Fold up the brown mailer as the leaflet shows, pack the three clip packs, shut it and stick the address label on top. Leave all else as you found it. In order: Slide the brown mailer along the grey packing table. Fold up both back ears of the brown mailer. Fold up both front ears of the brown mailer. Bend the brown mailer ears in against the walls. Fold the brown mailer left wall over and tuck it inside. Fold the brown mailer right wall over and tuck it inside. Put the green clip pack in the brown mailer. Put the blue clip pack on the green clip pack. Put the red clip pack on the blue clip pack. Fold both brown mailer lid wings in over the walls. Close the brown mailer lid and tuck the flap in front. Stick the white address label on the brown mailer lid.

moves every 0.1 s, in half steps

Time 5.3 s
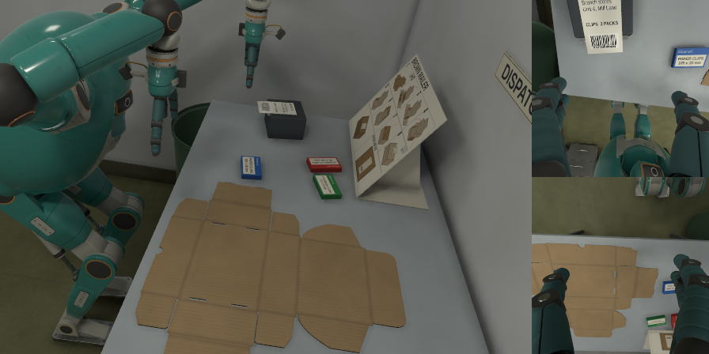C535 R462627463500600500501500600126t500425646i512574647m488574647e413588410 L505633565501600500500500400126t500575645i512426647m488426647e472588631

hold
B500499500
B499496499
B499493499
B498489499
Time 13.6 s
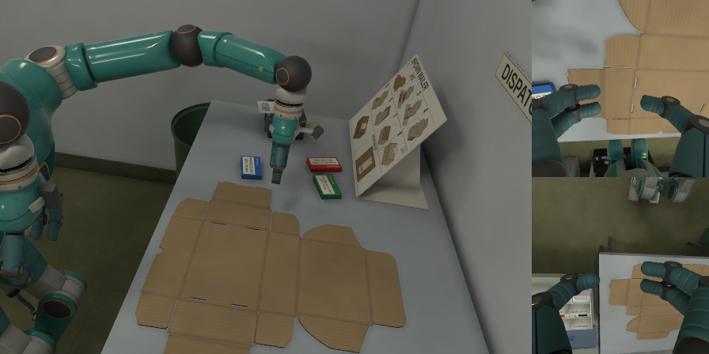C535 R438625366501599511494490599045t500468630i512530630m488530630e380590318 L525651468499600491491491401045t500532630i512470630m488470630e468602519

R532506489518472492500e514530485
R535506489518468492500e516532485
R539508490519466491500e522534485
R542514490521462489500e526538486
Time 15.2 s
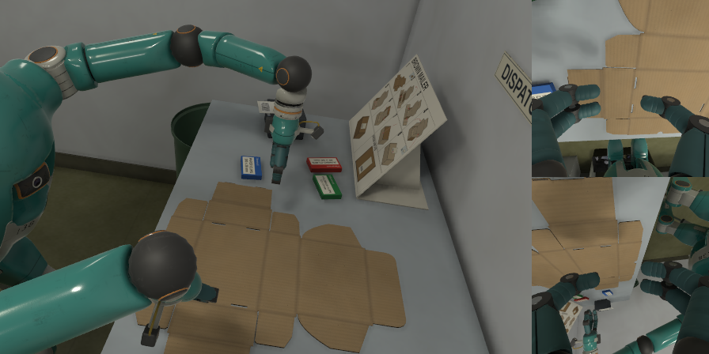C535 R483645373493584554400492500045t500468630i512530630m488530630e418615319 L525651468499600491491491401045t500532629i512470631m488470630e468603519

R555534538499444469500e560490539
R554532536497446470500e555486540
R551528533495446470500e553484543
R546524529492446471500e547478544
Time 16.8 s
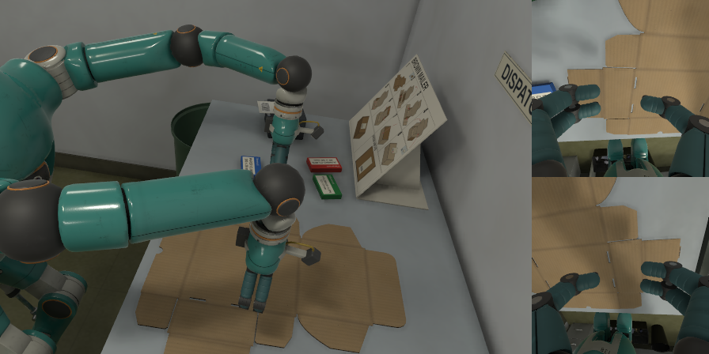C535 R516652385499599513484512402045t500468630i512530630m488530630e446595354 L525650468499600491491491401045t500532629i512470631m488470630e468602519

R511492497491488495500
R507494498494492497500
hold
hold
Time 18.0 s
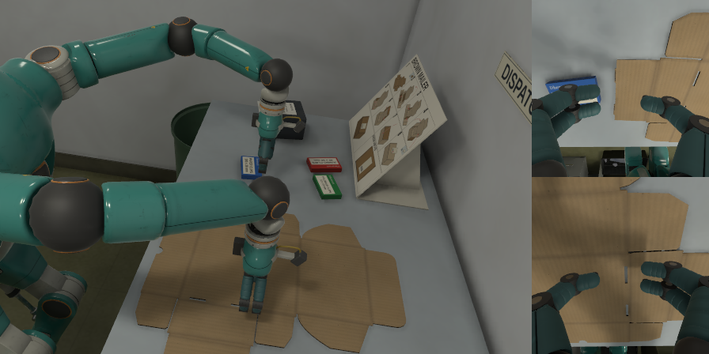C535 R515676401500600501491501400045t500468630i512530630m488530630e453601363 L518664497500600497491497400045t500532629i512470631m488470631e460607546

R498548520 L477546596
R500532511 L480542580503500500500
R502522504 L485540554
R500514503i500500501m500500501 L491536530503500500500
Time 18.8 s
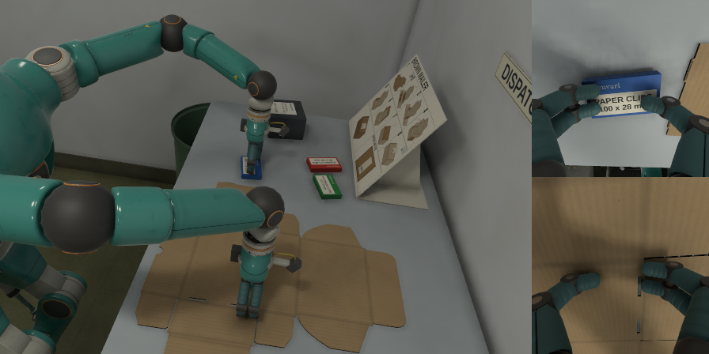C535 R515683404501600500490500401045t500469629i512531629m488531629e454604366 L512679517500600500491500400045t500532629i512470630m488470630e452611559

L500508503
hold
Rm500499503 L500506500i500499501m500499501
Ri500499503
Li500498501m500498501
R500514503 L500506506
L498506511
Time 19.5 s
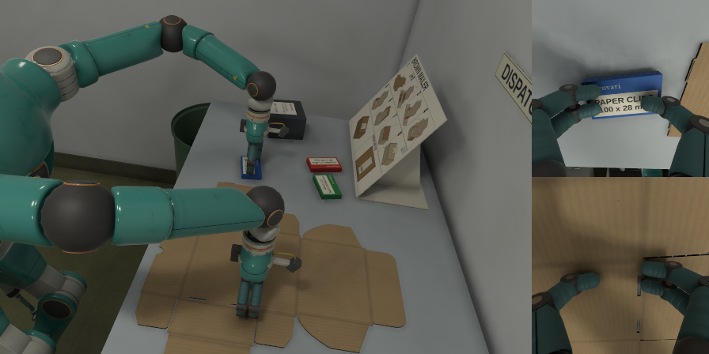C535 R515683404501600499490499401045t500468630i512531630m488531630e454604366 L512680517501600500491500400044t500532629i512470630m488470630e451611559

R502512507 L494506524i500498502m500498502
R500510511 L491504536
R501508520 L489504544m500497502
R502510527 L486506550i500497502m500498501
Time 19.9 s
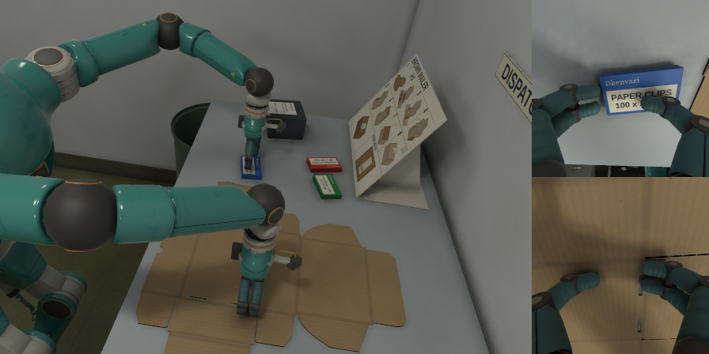C535 R515683405501600499490499401046t500468630i512532631m488530631e455604367 L510680524500600500491500400046t500532629i512469631m488469631e448611563

R503508532 L488504551i500499500m500500499
R501510534i500497501 L488504554i500501499m500501499
R501510534 L488504554
R501510534501498501500m500501500 L488502551
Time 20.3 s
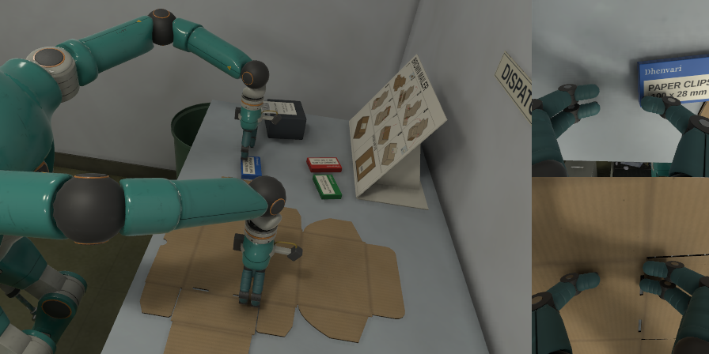C535 R516683412501600499490499401046t500468630i512533631m488530632e456605371 L507680534500600500491500400046t500532629i512469631m488469631e442610568

R503508532i500496500 L489502541t500500501
R501508528i500495500m500501499 L494498530
R501504517 L496488516
R500496508i500495500 L500478503
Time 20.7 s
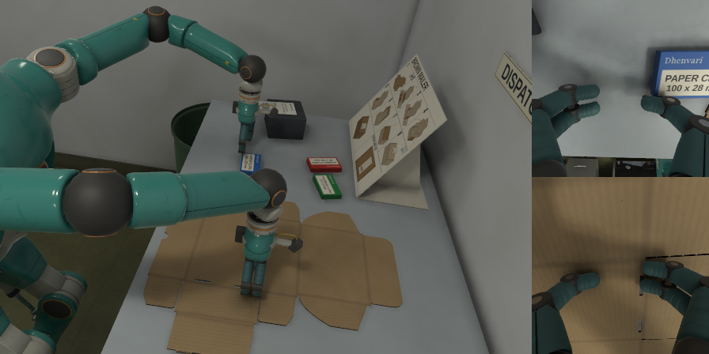C535 R516683417500600499490499400046t500468630i512531631m488530631e457605375 L505679541500600500491500400046t500532630i512469631m488469631e438610571

R503482500i500499500m500498499 L509472481
R508468486503500500500m500500499 L520472461
R517464458504500498500 L532480437499500501500e542494463
R529466434506500500500 L541488418497500500500
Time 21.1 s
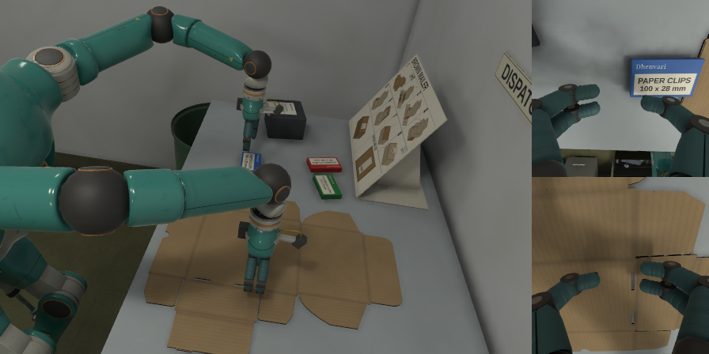C535 R518678413501600501490501400045t500468630i512530631m488530630e456604373 L509674534500600499491499400046t500532630i512469631m488469631e443609567

R537470419506500500500m500501501 L547494405497500500500
R536474417506500500500 L547496402497500500500
R527478435 L547494402
R518486457503500500500 L547492402497500500500
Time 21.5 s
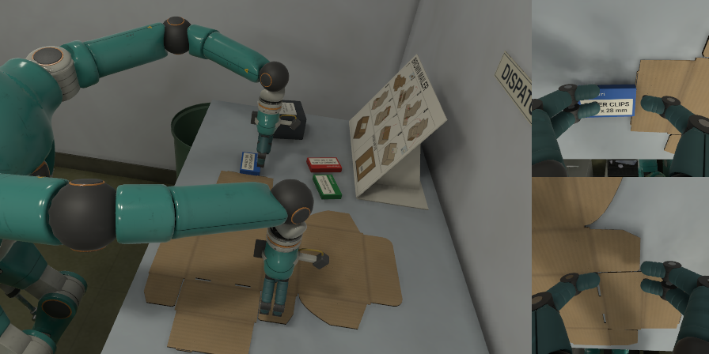C535 R525672397501600505490505401045t500468630i512530631m488531631e455605368 L520672513499600498491498400046t500532630i512469631m488469631e456610553

R509494481 L549494403
L547496405497500500500
L546494406
R500500500 L543494412499500499500
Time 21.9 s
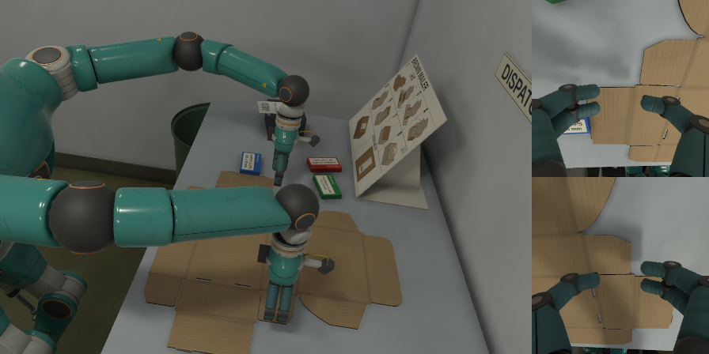C535 R526671394501600505490505401045t500468630i512530631m488531631e455606368 L530671492499600496491496400046t500532630i512469631m488469631e467613533

L531496434499500499500
L521498460
L511498483
L503500494499500499500
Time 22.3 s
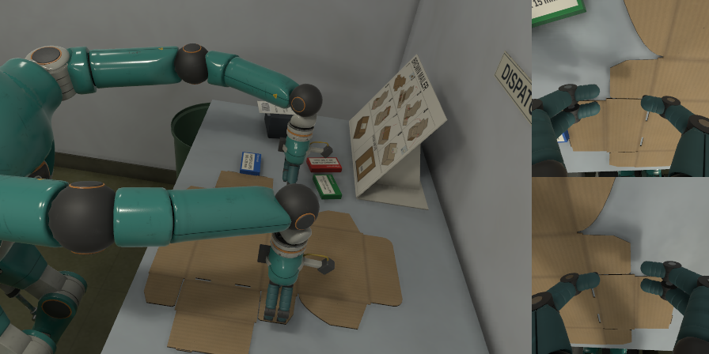C535 R526671394501600505490505401045t500468630i512530631m488531631e455606368 L535670482499600495491495401046t500532630i512469631m488469631e470614520

hold
hold
L491502513504500498500
L478504526508500500500e489484536
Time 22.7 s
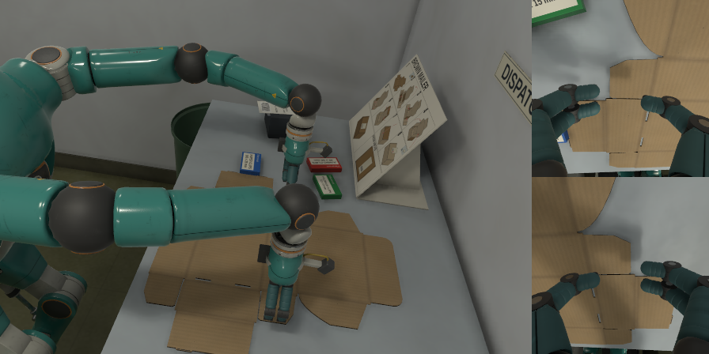C535 R526671394501600505490505401045t500468630i512530631m488531631e455606368 L534670482500600496491496400046t500532630i512469631m488469631e470614522

L459508550514500499500
L443510567521500498500
L432516579525500499500
L432514579525500499500
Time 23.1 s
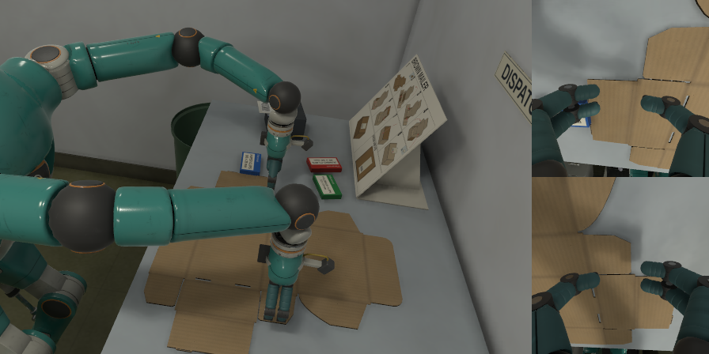C535 R526671394501600505490505401045t500468630i512530631m488531631e455605368 L523672496501599510491510401046t500532630i512469631m488469631e465609537

L438516573523500499500
L449520564520500499500
L465526549513500501500
L482528537507500501500
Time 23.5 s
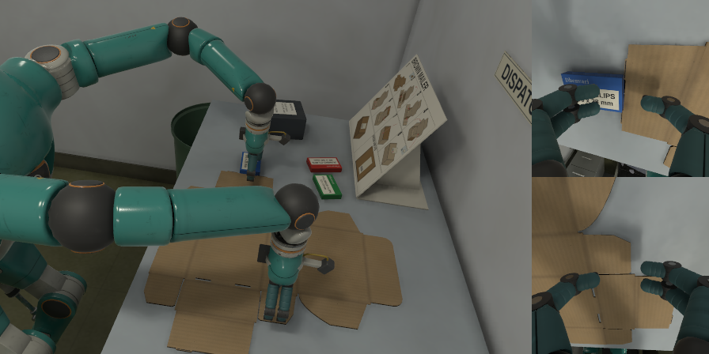C535 R526671394501600505490505401045t500468630i512530631m488531631e455605368 L512677510502597524492524403046t500532630i512469631m488469631e459608548

L494522530
L498512531503498500500
L501506534
L504502537500500500500
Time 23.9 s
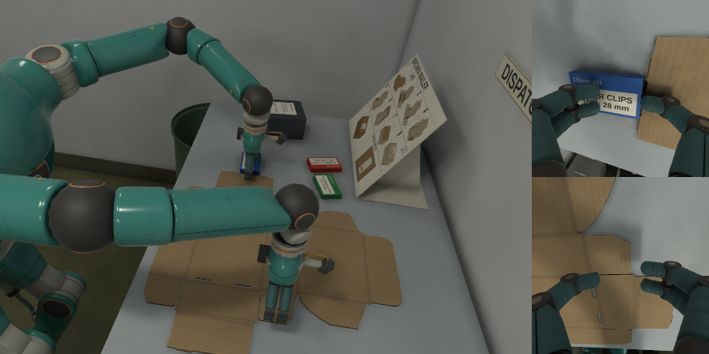C535 R526671394501600505490505401045t500468630i512530631m488531631e455605368 L511680517502597526493526404046t500532630i512469631m488469631e456609552

L504502539
L504502542
L505500545
L505500548
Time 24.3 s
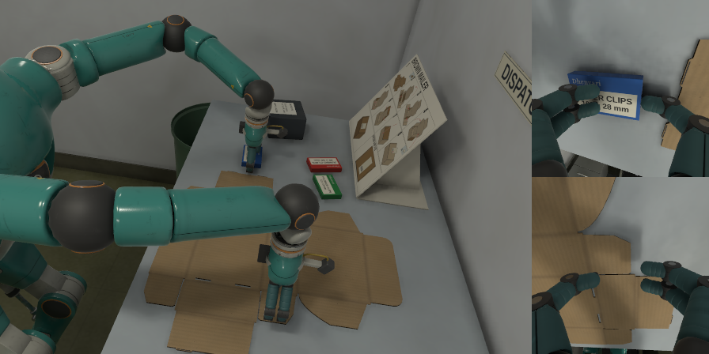C535 R526671394501600505490505401045t500468630i512530631m488531631e455605368 L512680526502597526492526404046t500532630i512469631m488469631e453609556

L505500548e485494516
L503498544
L501490528
L503482508
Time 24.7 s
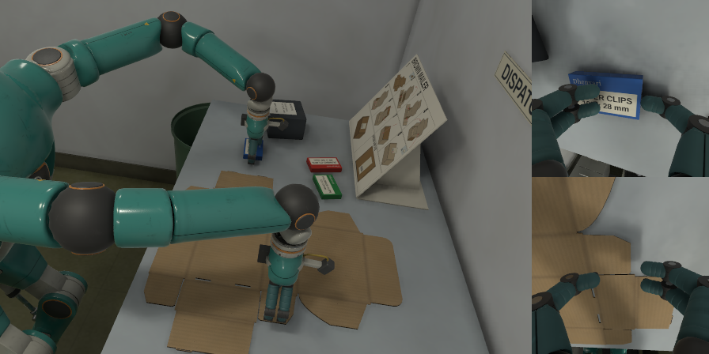C535 R526671394501600505490505401045t500468630i512530631m488531631e455606368 L513679535502597525492526404046t500532630i512469631m488469631e450608560

L510480477497500500500
L518478448493500502500
L528482423487500502500
L537486407485500502500
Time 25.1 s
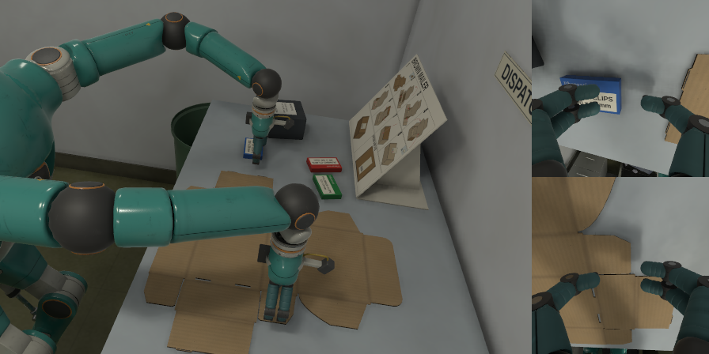C535 R526671394501600505490505401045t500468630i512530631m488531631e455606368 L517675525502598520492520402046t500532630i512469631m488469631e454608554

L540490401483500501500
L541492399483500501500
L541492399483500501500
L541492399483500501500e537508422
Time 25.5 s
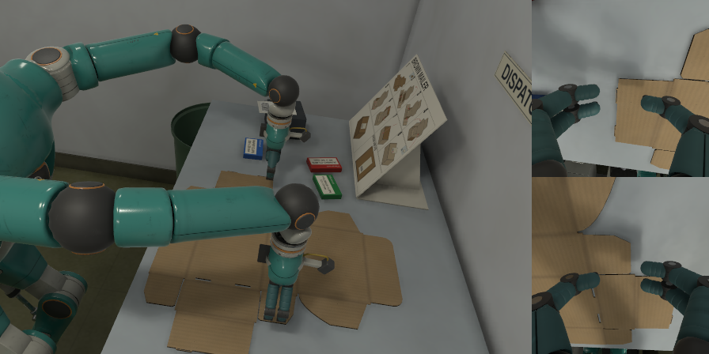C535 R526671394501600505490505401045t500468630i512530631m488531631e455606368 L526673503500600508492508401046t500532630i512469631m488469631e463611540

L540492404483500501500e530508421
L538492409483500501500e527508421
L529496434486500501500e518508440
L518496457e510510460
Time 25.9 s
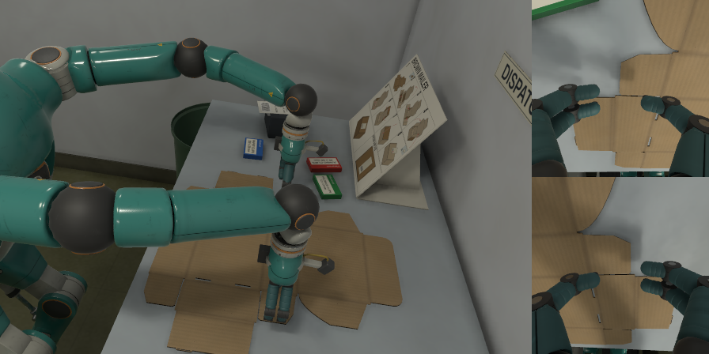C535 R526671394501600505490505401045t500468630i512530631m488531631e455606368 L533672486499600497492497400046t500532630i512469631m488469631e469612524

L509498481496500499500e504506484
hold
hold
hold
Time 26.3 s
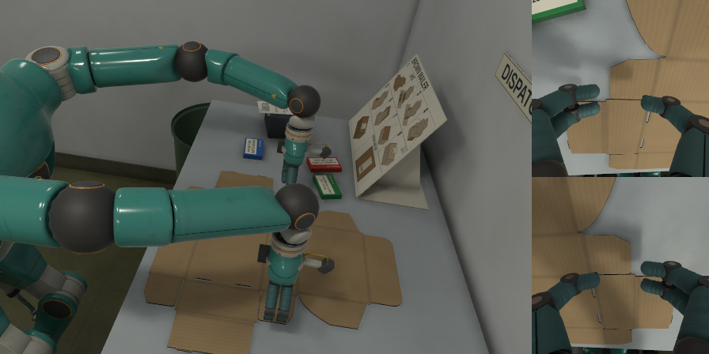C535 R526671394501600505490505401045t500468630i512530631m488531631e455606368 L535671482499600494492494400046t500532630i512469631m488469631e470613522

R500506500504500498500 L499504501497500500500
R501514499510500498500 L500510503492500500500
R503532500511500500500 L500526503487500502500
R501548501511500500500 L500542500489500500500
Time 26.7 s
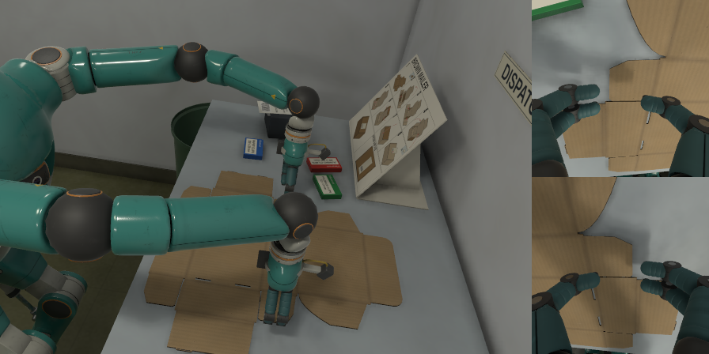C535 R527674394501599511490511401045t500468630i512530631m488531631e455608365 L535674482499599489492489401046t500532630i512469631m488469631e469615524

R500550503 L501546499494500500500
R501540501 L500538497497500500500
R500526503 L499524499
R499514501 L500512500
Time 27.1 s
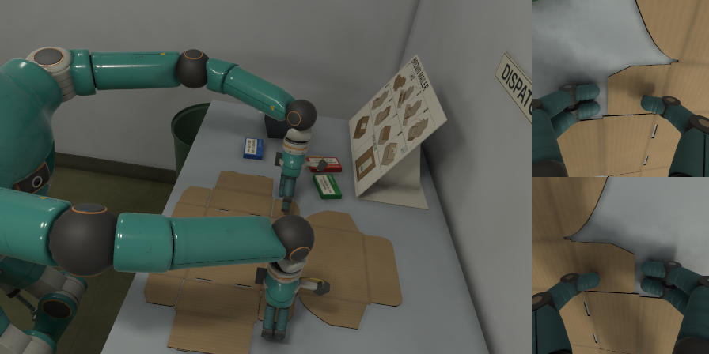C535 R527683395501599514491514401045t500468630i512530631m488531631e456613364 L535682482499599486492486401046t500532630i512469631m488469631e470619525

R500506500e500496503 L500506500
hold
Ri500501500
hold
hold
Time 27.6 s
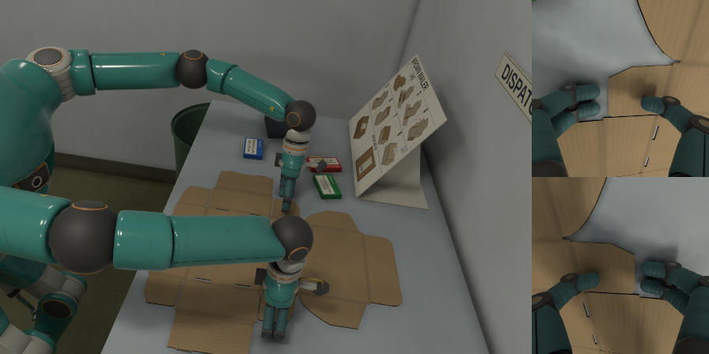C535 R527683395502599513491513401045t500468630i512530630m488530630e456612365 L535682482499599486492486401045t500532630i512470630m488469630e470620525

R502504504 L498504496
R500504508 L498504490
R501504514i500501501 L497504486i500499501
R499502516 L498502485m500500501
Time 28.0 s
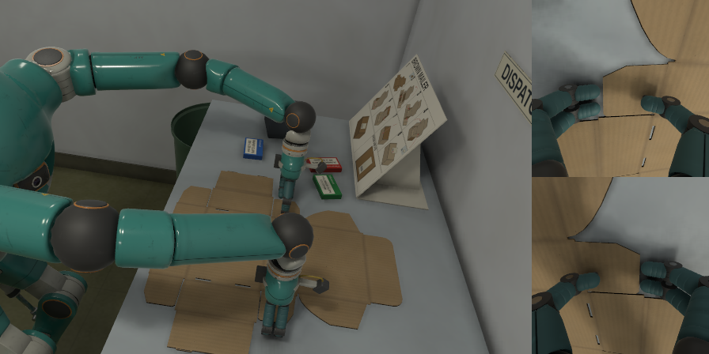C535 R527683397502599513491513401045t500468630i512531630m488531630e456612366 L534682480499599486492486401045t500532630i512470630m488469630e470620525

R501494514 L498494487
R502480510 L498482490
R500462511 L498464487m500501500
R501452517 L498452485
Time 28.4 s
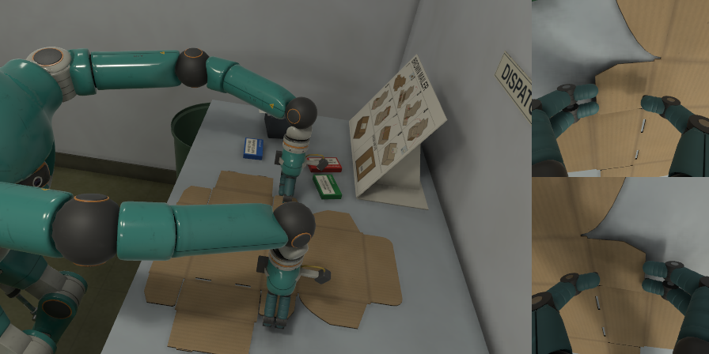C535 R527678399502599513491513401048t500468630i512533632m488533632e456610367 L534677478499599486492486401048t500532630i512467632m488467632e470618523

R501450525503500500500i500498499m500497499 L498450476497500500500i500502499m500503499
R503454532506500500500i500497499 L497454468496500502500
R503462541508500500500m500495499 L496460458493500502500i500503499m500504499
R505472548511500500500i500496499m500495499 L495470449489500500500i500503499m500505499
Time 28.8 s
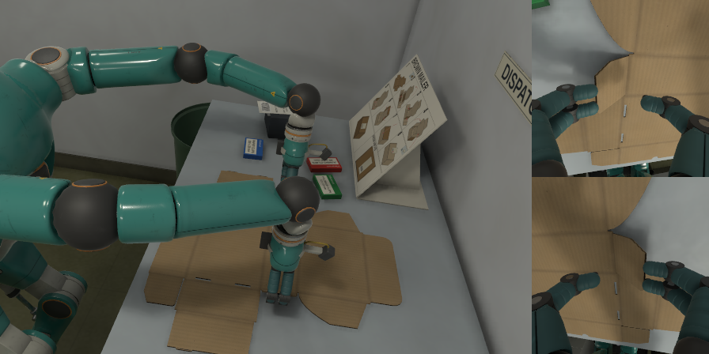C535 R527668405502598517490517402047t500468630i512532631m488533631e456606370 L533667472499598483493483402047t500532630i512468631m488467631e470613520

R504480555515498498500 L495480446485502502500i500504499m500505499
R505492556521498498500i500496500m500495500 L496494445479502502500
R505504554534500499500 L495504446466500504500
R505512548547500497500 L497512451454500506500
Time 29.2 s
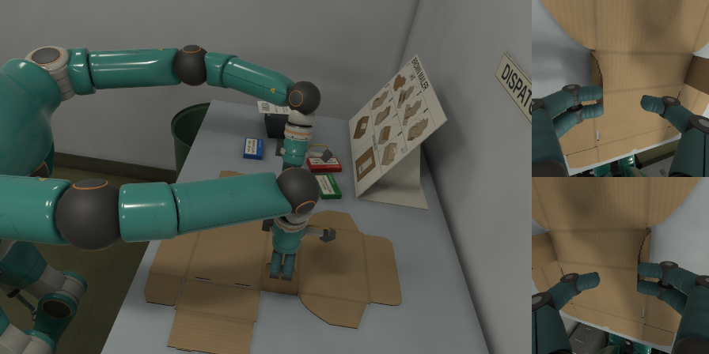C535 R528664417504593536491536407040t500468630i512525628m488525628e456607371 L532664460497593464492464407040t500532630i512474628m488474628e470614519

R503522538558500496500i500503502m500502502 L498522460442500506500i500497503m500498503
R504528534565500495500i500505503m500504503 L499528466437498507500i500495503m500496503
R505526527563500493500i500503501m500504502 L499526475438498505500m500497502
R504530520555500494500i500502500e489574468 L498532479444500505500m500497501
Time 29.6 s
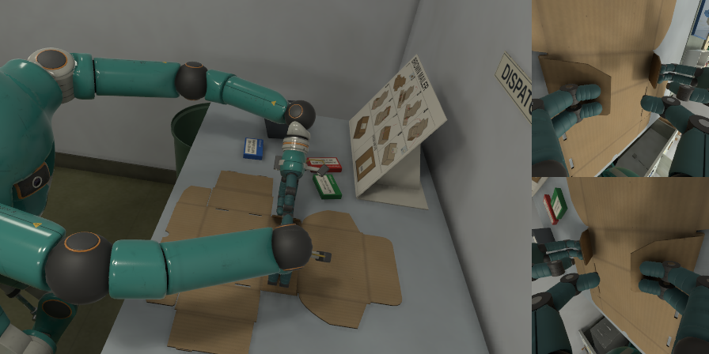C535 R529670425507568573494573432044t500468630i512530631m488529631e455621360 L532669452494569428494427431044t500532630i512470631m488471631e469628528

R502528510537502496500m500502500 L501530487462500503500i500499500
R503520506521502498500 L501520493479498502500m500498500
R500512503i500501500m500502500 L498510496489500500500
Rm500502500 L497506497497500500500
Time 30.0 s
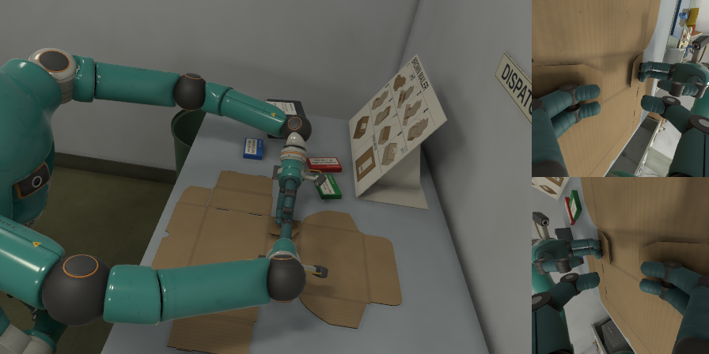C535 R529673426508558581495582443045t500468630i512530630m488530631e454629357 L532672451494557418495418443045t500532630i512470631m488470631e468637530

R499502501494498500500m500502499 L499502499506500500500i500499500
R499496499487498502500 L500498500514500499500
R498484490469500504500 L500486508530500497500m500498500
R498474479452500505500 L501474523547502497500
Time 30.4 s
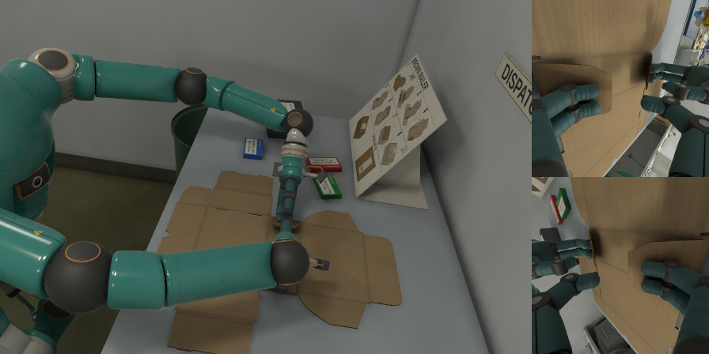C535 R529671425507570571494571430046t500468630i512530630m488531630e454625359 L532670452494570429494428430046t500532630i512469631m488469631e468633529

R496466461441500505500 L503466541559502495500m500499500
R491466445439500507500m500499501 L504466555562500495500e503412473
R479464437442500506500 L493464564559500495500m500501500e495424490
R462468438449500505500e481432494 L474466569551500495500e491438516
